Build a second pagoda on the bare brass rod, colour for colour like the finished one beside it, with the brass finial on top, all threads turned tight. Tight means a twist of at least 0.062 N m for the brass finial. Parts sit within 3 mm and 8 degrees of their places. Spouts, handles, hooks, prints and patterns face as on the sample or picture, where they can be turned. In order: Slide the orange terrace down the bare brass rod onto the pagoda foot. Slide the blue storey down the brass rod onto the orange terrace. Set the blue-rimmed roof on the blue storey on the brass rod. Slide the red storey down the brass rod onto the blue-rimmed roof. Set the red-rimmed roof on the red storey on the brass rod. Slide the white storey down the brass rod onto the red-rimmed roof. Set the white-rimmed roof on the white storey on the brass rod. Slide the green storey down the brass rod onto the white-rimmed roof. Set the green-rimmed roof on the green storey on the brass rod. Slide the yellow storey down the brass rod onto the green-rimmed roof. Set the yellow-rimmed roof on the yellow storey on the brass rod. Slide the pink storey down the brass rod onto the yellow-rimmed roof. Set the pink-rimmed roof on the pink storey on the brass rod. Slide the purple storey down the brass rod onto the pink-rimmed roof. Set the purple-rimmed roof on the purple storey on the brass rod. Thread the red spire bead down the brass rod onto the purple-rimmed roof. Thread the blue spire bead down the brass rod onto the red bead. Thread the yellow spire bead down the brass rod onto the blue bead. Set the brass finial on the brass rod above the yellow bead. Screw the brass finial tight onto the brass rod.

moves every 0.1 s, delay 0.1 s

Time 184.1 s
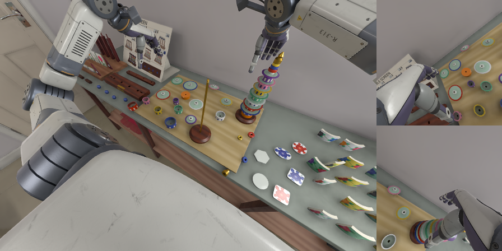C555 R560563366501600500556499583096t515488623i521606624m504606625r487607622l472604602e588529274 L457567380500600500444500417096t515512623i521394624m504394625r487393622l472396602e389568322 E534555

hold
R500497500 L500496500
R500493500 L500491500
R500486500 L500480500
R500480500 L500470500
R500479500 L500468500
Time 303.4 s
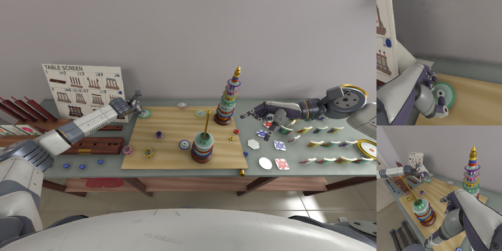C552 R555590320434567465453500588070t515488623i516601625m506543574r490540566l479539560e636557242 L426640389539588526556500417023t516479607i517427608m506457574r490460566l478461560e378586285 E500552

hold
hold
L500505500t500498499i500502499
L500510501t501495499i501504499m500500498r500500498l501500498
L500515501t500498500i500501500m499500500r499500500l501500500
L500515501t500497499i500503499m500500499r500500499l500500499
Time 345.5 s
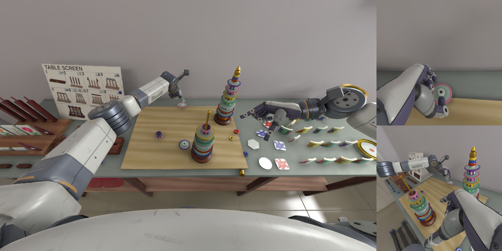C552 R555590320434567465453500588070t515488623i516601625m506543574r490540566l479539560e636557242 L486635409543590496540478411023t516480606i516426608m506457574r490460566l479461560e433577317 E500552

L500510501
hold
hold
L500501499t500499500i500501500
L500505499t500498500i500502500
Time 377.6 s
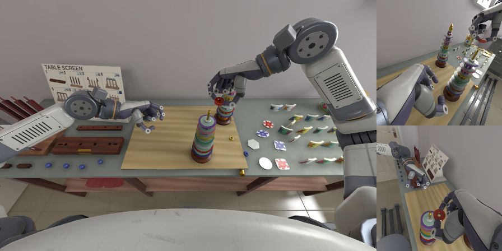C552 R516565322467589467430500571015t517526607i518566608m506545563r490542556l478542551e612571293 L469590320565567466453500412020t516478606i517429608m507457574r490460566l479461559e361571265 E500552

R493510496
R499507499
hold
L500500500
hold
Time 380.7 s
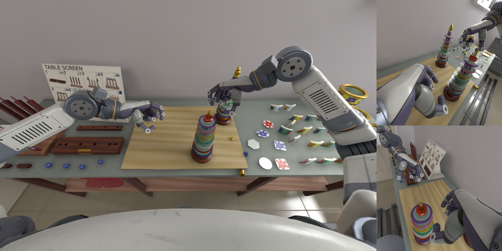C552 R523580329465588469433500574026t516518607i516576607m506543574r490540566l479540559e616577284 L469590320566567466453501412020t516478606i517429608m507457574r490460566l479461559e361571265 E500552

R542538509500515501500
R541540506500516500500
R539542501500516500500
R538542495500516501500
R537542489500516501500
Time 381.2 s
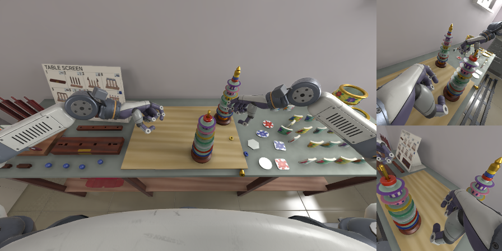C552 R543599334457588479454499589026t516518607i516576607m506543574r490540566l479539560e629575262 L469590320566567466453501412020t516478606i517429608m507457574r490460566l479461559e361571265 E500552

R535542484500515501500
R533542481500515500500
R533543479500515500500
R532542479501515501500
R531542480501515501500
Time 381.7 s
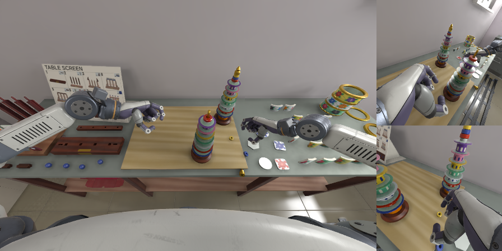C552 R559618328452587489476499597026t516518607i516576607m506543574r490540566l479539560e636559242 L469590320566567466453501412020t516478606i517429608m507457574r490460566l479461559e361571265 E500552

R525541483500512501500
R517539487500508500500
R510533493500504500500
R504524498
R502515500
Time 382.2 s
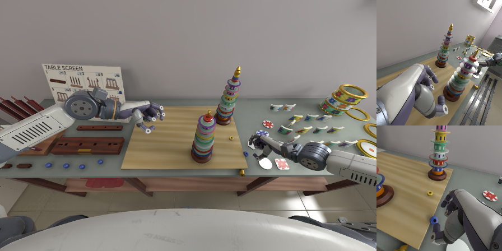C552 R571639319449586500495498600026t516518607i516575607m506543574r490540566l479539560e636553239 L469590320565567466453501412020t516478606i517429608m507457574r490460566l479461559e361571265 E500552

R500507500
hold
hold
hold
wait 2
R500499501
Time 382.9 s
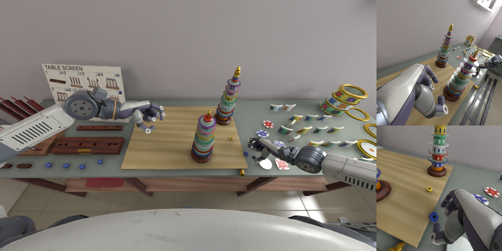C552 R571643319450586500495498600026t516518607i516575607m506543574r490540566l479539560e636556239 L469590320565567466453501412020t516478606i517429608m507457574r490460566l479461559e361571265 E500552

hold
hold
hold
R497504500t500502500i500499500
R494509499t501505499i501496499m500500499r500500498l500500498
R493513499t500502500i500499500m500501500r500499500l501500500
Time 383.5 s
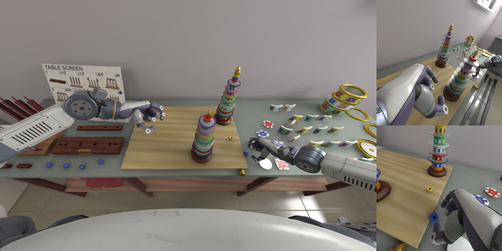C552 R571644319450586500495498600025t516519607i516575607m506543574r490540566l479539560e636557239 L469590320565567466453501412020t516478606i517429608m507457574r490460566l479461559e361571265 E500552

R493513500t500503499i500497499m500500498r500500499l500500499
R495511500t500502500i500496501m500500501r500500501l500500501
R496507500t501502500
Rt501503501i500496501
Rt501503500i501495500
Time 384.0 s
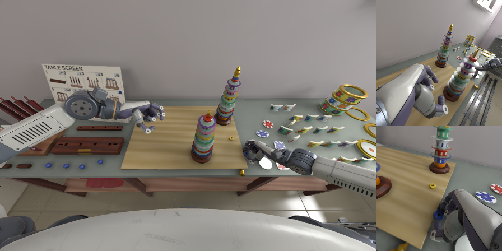C552 R568649319450586500495498600018t517523606i517569608m506543574r490540566l479539560e636563240 L469590320565567466453501412020t516478606i517429608m507457574r490460566l479461559e361571265 E500552

Ri501495500
Rt501503500i501495500
Rt500503500i500495500
Rt500500499i500498499
R500501500t500503498i501496497m500500498r500500498l500501498
Rt500506497i501493496m500500497r500500497l501500497
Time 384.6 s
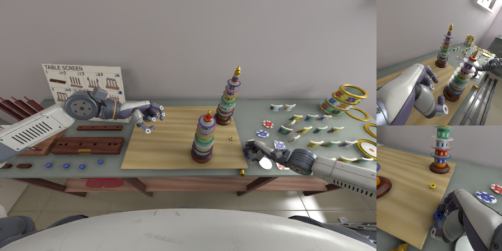C552 R568649319450586500495498600012t517526607i518564608m506543574r490540566l479539560e636563240 L469590320565567466453501412020t516478606i517429608m507457574r490460566l479461559e361571265 E500552

Rt500507498m500500497r500500497l501501497
R501498500t500506498m500500497r500500497l501501497
R504493500m500500497r500500497
R504483502500499500500t500504497i501494497m500500497r500500497l500500498
R502472504501497499500t500501498i501496498m500500497r500500497l500500498
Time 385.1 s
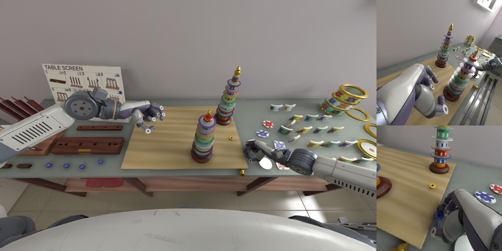C552 R569648319450586500496498600011t517527607i518564608m506543570r490540561l479540555e636562240 L469590320565567466453501412020t516478606i517429608m507457574r490460566l479461559e361571265 E500552

R493462508502493497500i501497499m500500497l500500498
R482457511503488495500t499500499m500500497r500501498l500501498
R473453514503484493500m500501498
R470453515504483493500r499502499
R469453515504483493500t500502499
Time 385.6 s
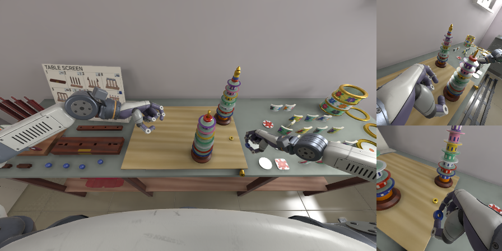C552 R564630323456590496481495598012t517527606i518564608m506544565r490541558l479541552e636557241 L469590320565567466453501412020t516478606i517429608m507457574r490460566l479461559e361571265 E500552

R470453513504484493500t500501499e495523522
R469452511504483493500t500503499i500496499e493522529
R469451507504483493500i500495499l500500501
R469452503503483493500
R469452498503483492500
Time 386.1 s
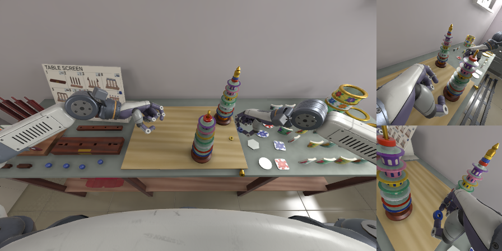C552 R549606329469595492453493588012t517527607i518564608m506544565r490542558l478541552e633567252 L469590320565567466453501412020t516478606i517429608m507457574r490460566l479461559e361571265 E500552

R469452494504483492500t500503498i501495497
R469452490504483492500t500502498l501500500
R470453487504484493500t500503498i501494497l501500499
R470453486503484493500t500504498i501493497m500500499r500501499
R469454486503484493500t500505498l500500499
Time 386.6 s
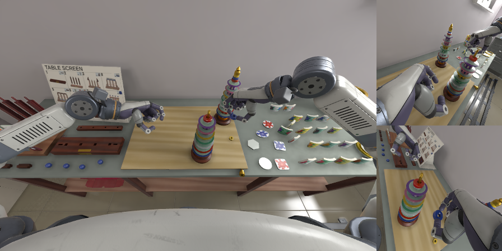C552 R536585327483598491432495573012t517528607i517564608m506544565r490542558l478541553e624571275 L469590320565567466453500412020t516478606i517429608m507457574r490460566l479461559e361571265 E500552

R467456487503485493500t500506497i502492496r500501499
R463467489503488495500t500503498i501494498m500501499r500500499
R459483494502493497500t500502498i501495498
R465499498500497499500m500500501r500500501
R479509500t499502498l501500501
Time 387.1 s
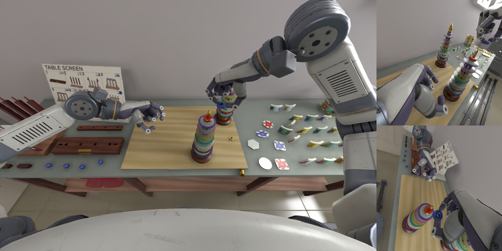C552 R518565320496600494416500554012t518528607i518564609m506545563r490543556l478541552e608563299 L469590320565567466453501412020t516478606i517429608m507457574r490460566l479461559e361571265 E500552

R492511501r500500501
R499507500
hold
hold
hold
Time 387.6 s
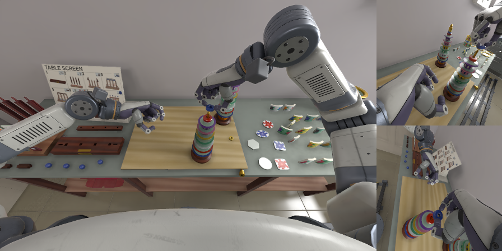C552 R512568320496600494416500554012t517528607i518564609m506545564r490543558l479541552e603565302 L469590320565567466453501412020t516478606i517429608m507457574r490460566l479461559e361571265 E500552

hold
R500501500504500499500
R500502501507500498500
R499505501508500498500
R499508501507500498500
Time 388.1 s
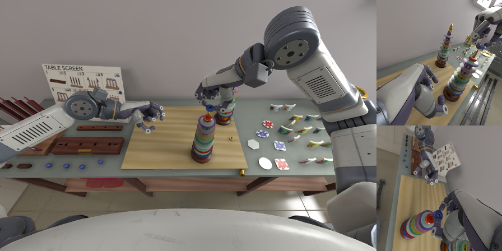C552 R512568321497600498416499553012t517528607i518564609m506545564r490543558l479541552e604564302 L469590320565567466453501412020t516478606i517429608m507457574r490460566l479461559e361571265 E500552

R500512500
R500515500
R500517500
R500517500t500501499i501496498
R500513500i500499500
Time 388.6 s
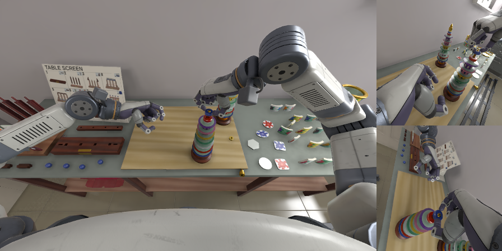C552 R512573321499600504415497553012t517528607i518564609m506545564r490543558l479541552e605567300 L469590320565567466453501412020t516478606i517429608m507457574r490460566l479461559e361571265 E500552

R500508500t500499500i500501500
Rt499496501i499503500
Rt499494500i499506500
Rt499493500i499509500m500499504r500500502l500498502
Ri499506499m500500506r500498506l501498503
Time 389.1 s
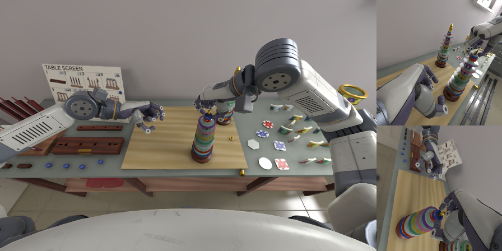C552 R512578321499600504415497553017t517524607i517568609m506545564r490543558l479541552e606570299 L469590320565567466453501412020t516478606i517429608m507457574r490460566l479461559e361571265 E500552

Rt500498500m500500506l501498503
Rm500500505r500500503l501499503
Rm500499504r500500502l500500502
R501497502r500500502l500500502
R503493505
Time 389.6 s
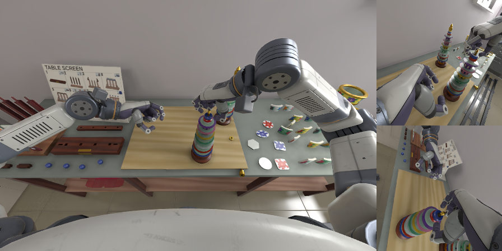C552 R512578321499600504415497553024t517520607i516574608m506544573r490541564l479539557e606570299 L469590320565567466453501412020t516478606i517429608m507457574r490460566l479461559e361571265 E500552

R509490514r500499501l500500502
R517491525500501501500r500499501
R524501530499504503500e515500485
R528518525496509505500
R529532517494514507500
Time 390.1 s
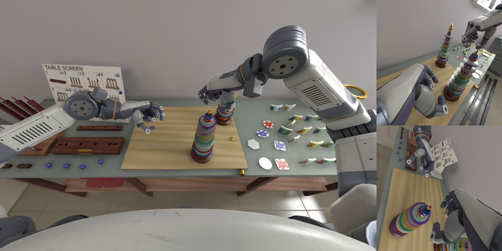C552 R518575329498600504417496555024t517520607i516574608m506543574r490540566l479539559e609568296 L469590320566567466453501412020t516478606i517429608m507457574r490460566l479461559e361571265 E500552

R528540511494516508500
R526542508494517509500
R525541507494516508500
R525541507494517508500
R525541508494517508500
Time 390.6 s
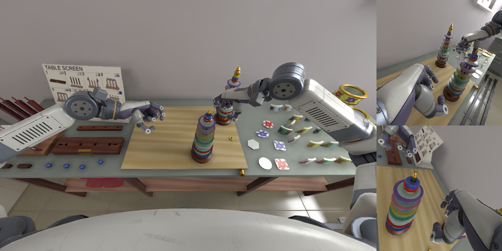C552 R531593335484599496434493575024t517520607i516574608m506543574r490540566l479539559e621576278 L469590320566567466453501412020t516478606i517429608m507457574r490460566l479461559e361571265 E500552

R526542508493516509500
R526542508493516509500
R526542507494516508500
R525542507494517508500
R525542507494516508500
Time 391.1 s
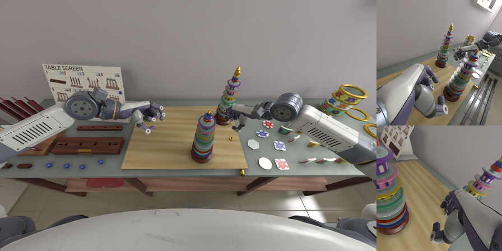C552 R543614339468594491458494591024t517520607i516574608m506543574r490540566l479539559e627579263 L469590320566567466453501412020t516478606i517429608m507457574r490460566l479461559e361571265 E500552

R525542506494516508500
R521541505495513507500
R515540504496509505500
R508534503498505503500
R503525501e498506500
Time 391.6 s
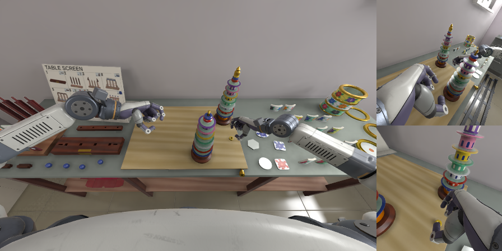C552 R553634341454589492481499598024t517520607i516574608m506543574r490540566l479539559e629581255 L469590320565567466453501412020t516478606i517429608m507457574r490460566l479461559e361571265 E500552

R500514500500501499500
R500506500
hold
R500500500500500500500
R500500500
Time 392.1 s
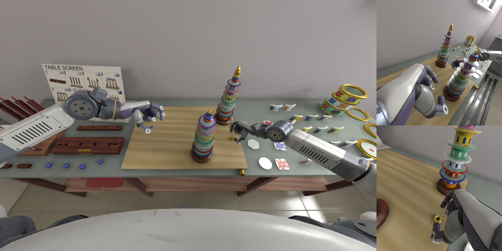C552 R554641342454588492483500599024t517520607i516574608m506543574r490540566l479539559e628583255 L469590320565567466453501412020t516478606i517429608m507457574r490460566l479461559e361571265 E500552

R500501500t500502500
R499505499t500504499i500497499
R499510499t500503500i500497500
R499514499t500502499i500497499
R500515500t500503500i500496500
R501512501i501495500
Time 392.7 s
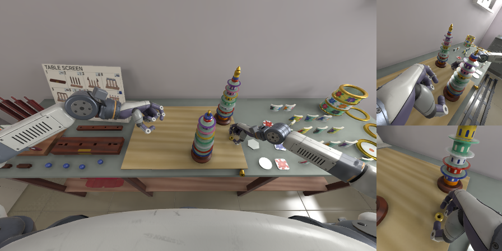C552 R554645341454588492483500599018t517523606i517570607m506543574r490540566l479539559e627585255 L469590320565567466453501412020t516478606i517429608m507457574r490460566l479461559e361571265 E500552

R500508501t501503501
Rt501503500i501496500
Ri500496501
Rt500503500i500496501
Rt499498500i500495500
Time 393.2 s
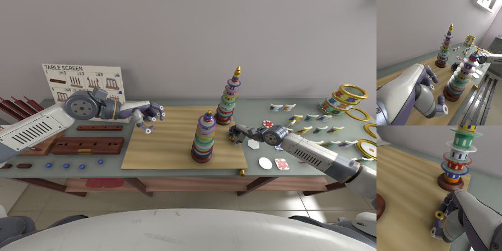C552 R554648342454588492483500599011t517528606i518564608m506543574r490540566l479539559e626586255 L469590320565567466453501412020t516478606i517429608m507457574r490460566l479461559e361571265 E500552

Rt500500499i500498498
Rt501504498i501496497m500500498r500500498l500501498
Rt501509497i501495497m500500497r500500497l501500497
Rm500500497r500500497l501501497
Rt500508497i501492497m500500497r500500497l501501497
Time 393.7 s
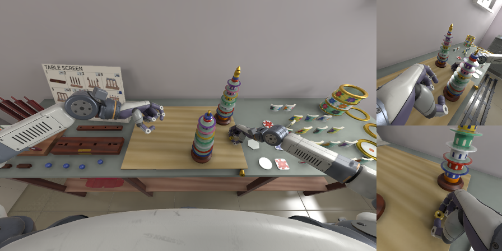C552 R554648342454588492483500599009t518529606i518563608m506543572r490540564l479539557e626586255 L469590320565567466453501412020t516478606i517429608m507457574r490460566l479461559e361571265 E500552

Rm500500497r500500497
Rm500500497r500500497l500500498
R500501499
Ri502491496m500500497r500501497l500500498
hold
Rm500500497r500501498l500501498
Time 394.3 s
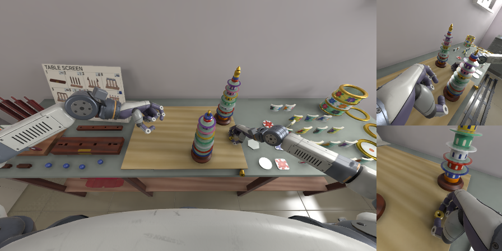C552 R554648341454588492483500599008t518530607i518563608m506543567r490540559l479540553e627586255 L469590320565567466453501412020t516478606i517429608m507457574r490460566l479461559e361571265 E500552

hold
Rm500501498r499501498l500501499
R500497500
R500491500
R498481500
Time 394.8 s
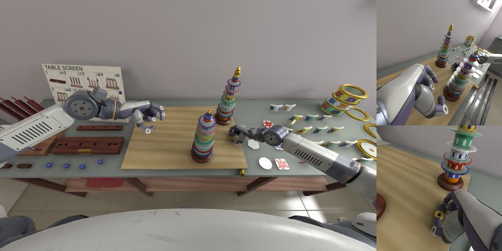C552 R554648341454588492483500599009t518530607i518563608m506544563r490542556l478541551e627586255 L469590320565567466453501412020t516478606i517429608m507457574r490460566l479461559e361571265 E500552

R495470498500499500500
R490459495500496500500
R484452492500494500500
R479450489500493501500
R477448488500492500500
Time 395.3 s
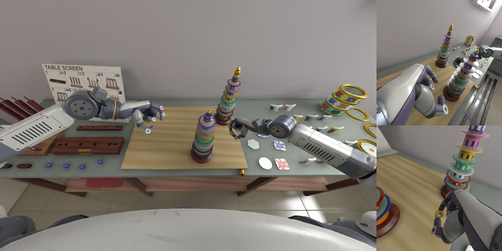C552 R550632340454588490479500598009t518530607i518563608m506544563r490542556l478541551e629581256 L469590320565567466453501412020t516478606i517429608m507457574r490460566l479461559e361571265 E500552

R477448488500492500500
R476447489500492500500
R477449489499492501500
R477448489499492501500
R477448488500492500500
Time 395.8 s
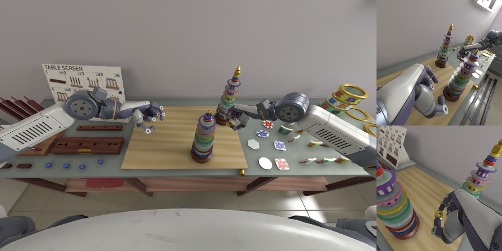C552 R538604333456588484466500594009t518530607i518563608m506544563r490542556l478541551e628577262 L469590320565567466453501412020t516478606i517429608m507457574r490460566l479461559e361571265 E500552

R477448488500492500500e491492528
R477449489500492500500
R477448489499492500500
R476449488500492500500
R475450488500493500500
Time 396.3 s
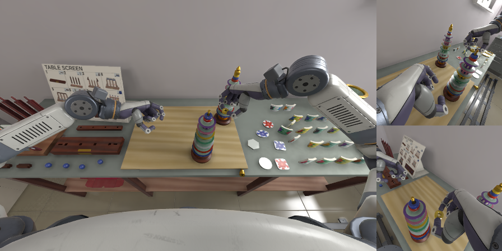C552 R527578327459588478454500589009t518530607i518563608m506544563r490542556l478541551e623573276 L469590320565567466453500412020t516478606i517429608m507457574r490460566l479461559e361571265 E500552

R472461486500494500500
R466479483
R469497484
R481508490
R493510496
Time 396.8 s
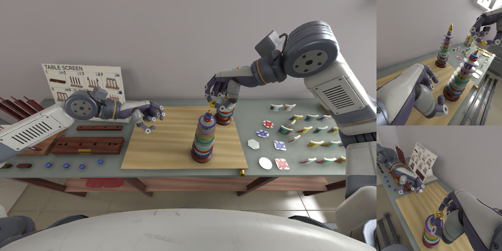C552 R513566320461589476448500585009t518530607i518563608m506544563r490542556l478541551e613569292 L469590320565567466453501412020t516478606i517429608m507457574r490460566l479461559e361571265 E500552

R499507499
hold
hold
hold
R500501501498500498500
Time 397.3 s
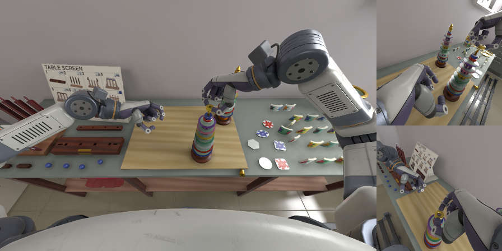C552 R511568319460588476448500585009t518530607i518563608m506544563r490542556l478541551e612570292 L469590320565567466453501412020t516478606i517429608m507457574r490460566l479461559e361571265 E500552

R500502502496500496500
R499503503495500494500
R499505503495500493500
R499509502496500495500
R500512501
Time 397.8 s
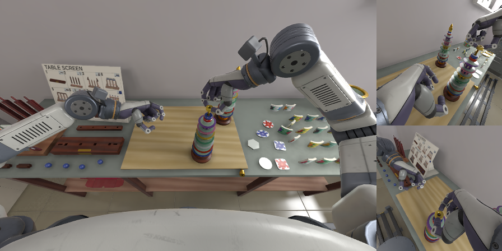C552 R511570320467590470448510585009t518530607i518563608m506544563r490542556l478541551e610568295 L469590320565567466453500412020t516478606i517429608m507457574r490460566l479461559e361571265 E500552

R501513500
R501513500t500505498i501493497r500501500
R500510500t500502499i500497499
R499506500t500499500i500501500r500499500
Rt500496501i500503500r500499500
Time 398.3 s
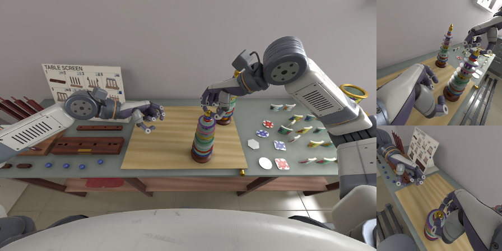C552 R511576320468589469448511585009t518530607i518563608m506544563r490542556l478541551e610571294 L469590320565567466453501412020t516478606i517429608m507457574r490460566l479461559e361571265 E500552

Rt500494500i500505500
Rt499491501i499510500m500499505r500499504l500499501
R501499500t499495499i499507499m500500506l501498505
R502494501m500500506r500499507l500499504
R504488503t499501499m500500506
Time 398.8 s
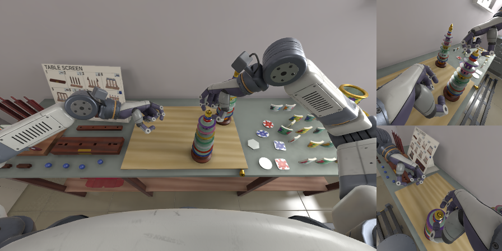C552 R512576320468589469448511585023t517521607i517573608m506544568r490540560l478540554e610571294 L469590320565567466453501412020t516478606i517429608m507457574r490460566l479461559e361571265 E500552

R505485504i499500500r500500504l500500502
R505486503m500500503
R503491502r500500502
R502496501m500500501l501500502
hold
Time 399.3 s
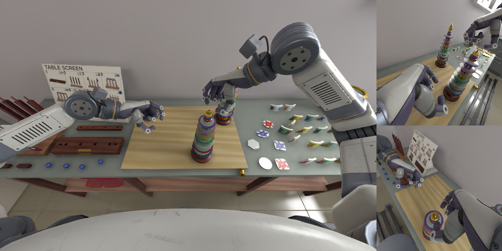C552 R514570322468589469448511585022t516521606i517573607m506544574r490540566l478540557e610568295 L469590320565567466453501412020t516478606i517429608m507457574r490460566l479461559e361571265 E500552

hold
Rl500500501
Rt501499501i500501502
Rt501495508i499507510
Rt501484516i498519516
Rt501474515i499525513
Rt498473507i500519505
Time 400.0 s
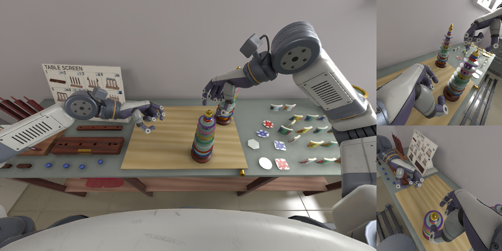C552 R514570322468589469448511585040t518510620i515588622m506544574r490540566l479539559e610568295 L469590320565567466453501412020t516478606i517429608m507457574r490460566l479461559e361571265 E500552

Rt499484501i501510500
Rt498493499i501506499
hold
Rt499498500
hold
hold
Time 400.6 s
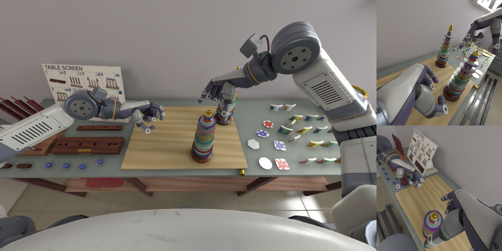C552 R514570322468589469448511585072t515488623i516606624m506544574r490540566l479539559e610568295 L469590320565567466453501412020t516478606i517429608m507457574r490460566l479461559e361571265 E500552

R504498503t500506502i500490502
R511495506t499514502i499482502
R523492511500499500500i499484501
R532494512500497501500t500510500i500489500
R537507503499493503500i500489500
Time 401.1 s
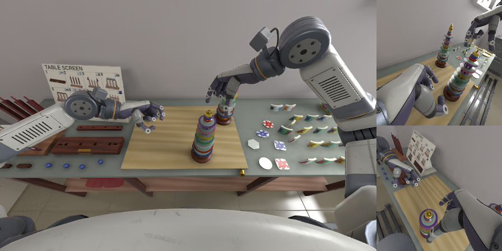C552 R518568324468589469448511585054t514498625i515589626m506544574r490540566l479539559e612567293 L469590320566567466453501412020t516478606i517429608m507457574r490460566l479461559e361571265 E500552

R536524489498489504500i500489500
R533536479498487504500t500503498i500489500
R530539476498486504500t500509500i500495500
R527541476498486505500t500511500i500496500e523505452
R525543477498486505500t500511500e519500456
